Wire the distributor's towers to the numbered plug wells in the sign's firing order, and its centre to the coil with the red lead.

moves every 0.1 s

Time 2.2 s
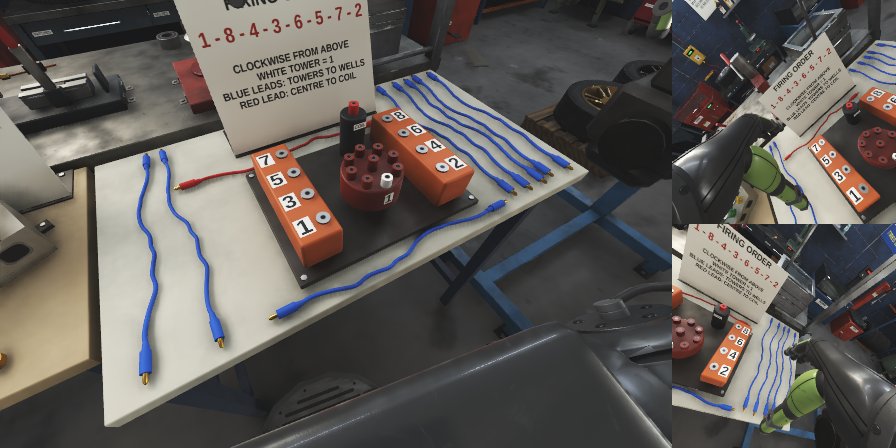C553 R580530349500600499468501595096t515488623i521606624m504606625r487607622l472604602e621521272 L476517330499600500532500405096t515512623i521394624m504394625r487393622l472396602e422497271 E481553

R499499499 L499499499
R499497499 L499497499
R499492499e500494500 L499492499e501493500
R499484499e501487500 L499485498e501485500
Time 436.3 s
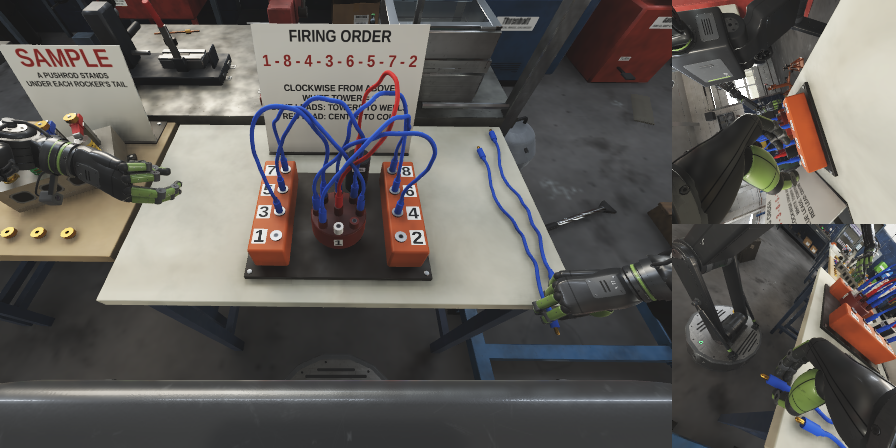C557 R605641286500600496400500501020t514526624i524561625m506561625r490542556l478541551e634547233 L415609345567550555436500577040t515481625i524426625m506426626r490460566l478460559e374554271 E500557

Rt501498500r500499507l501498506
R500499499
Rl500500503
Rt500501500r500500502l500500502
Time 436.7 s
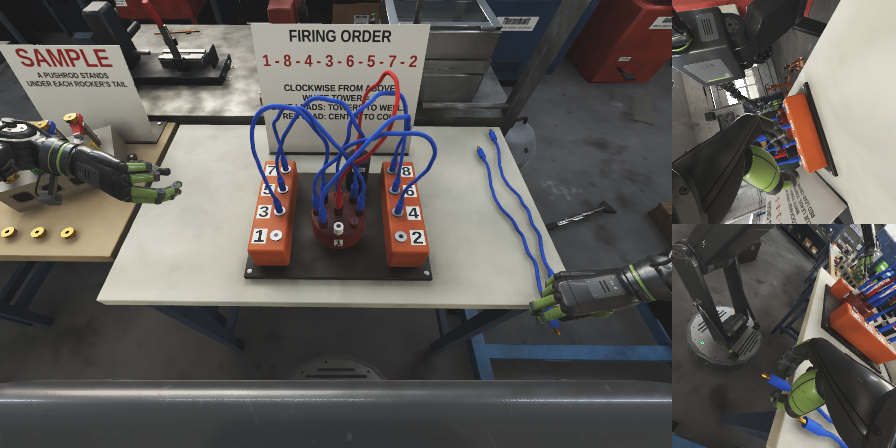C557 R605642286500600496400500500030t515524624i524570625m506569625r490541563l478540557e634547233 L415609345567550555436500577040t515481625i524426625m506426626r490460566l478460559e374554271 E500557

Rr500500502l500500502
Rr500500502l501499502
Rr500500502
R500499499t500504500i500496500m500496500
R502499499500499500500
R503498499499498500500t500504500i500496500m500496500
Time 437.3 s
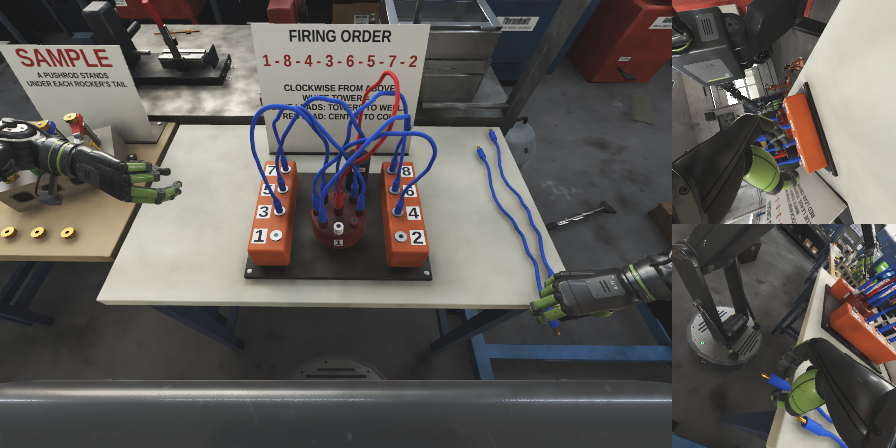C557 R606642286500600496400500500024t515527624i524567625m506566625r490541566l479539559e634547233 L415609345567550555436500577040t515481625i524426625m506426626r490460566l478460559e374554271 E500557

Rt500504500i500496500m501496500
R501499499i500496500m501496500
Rt499503500i500496500m500496500
Rt499503500i500496500m500495500
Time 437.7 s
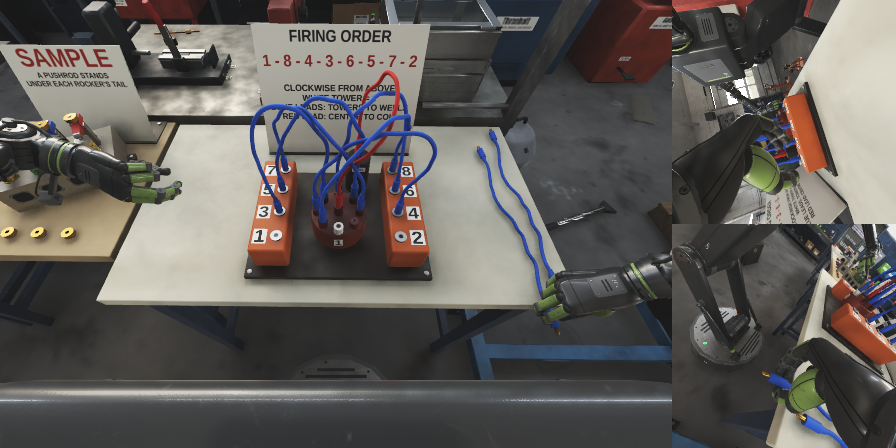C557 R606641286500600495400500499016t515531624i524562625m507562625r490541566l479539559e634547234 L415609345567550555436500577040t515481625i524426625m506426626r490460566l478460559e374554271 E500557

Rt500504500i500496500m500495500
Rt500504500i500495500m500495500
Rt500499500i500495500m500501500
Ri500495500
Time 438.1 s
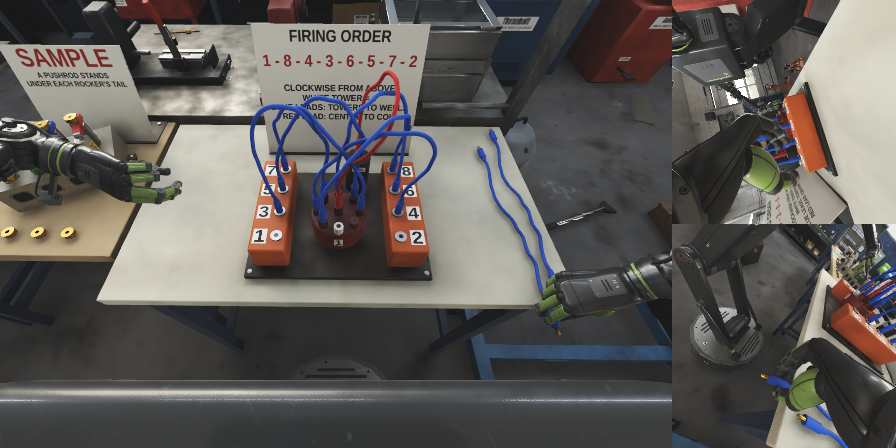C557 R606641286500600495400500499011t515532625i524558626m507559626r490541566l479539559e634547234 L415609345567550555436500577040t515481625i524426625m506426626r490460566l478460559e374554271 E500557

Rt501505499i499499500m500497499
Rt501513497i499498499m499493498r500500498l500500498
Rt502518495i498496498m499491497r500500497
Ri499494497l501500497
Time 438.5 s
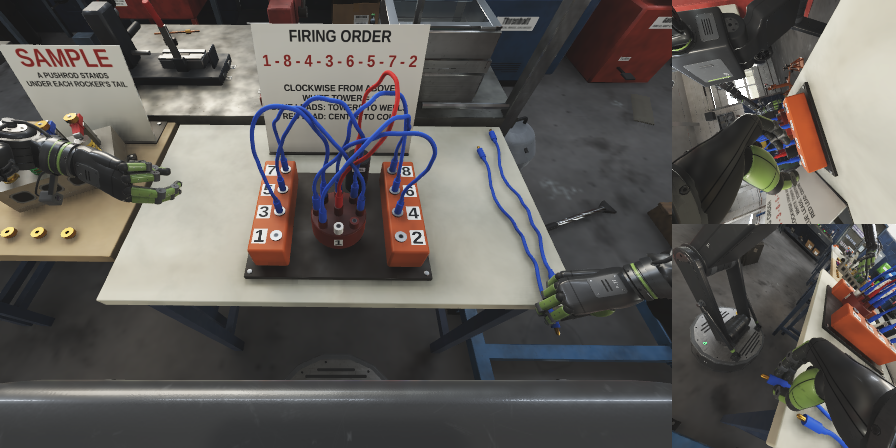C557 R606641286500600495400500499010t515533624i524558626m506559626r490541565l479539558e634547234 L415609345567550555436500577040t515481625i524426625m506426626r490460566l478460559e374554271 E500557

Ri499492497m500491496r500500497l501501497
Ri499492497r500500497
Rl501501498
Rt501515495r500500497l500500498
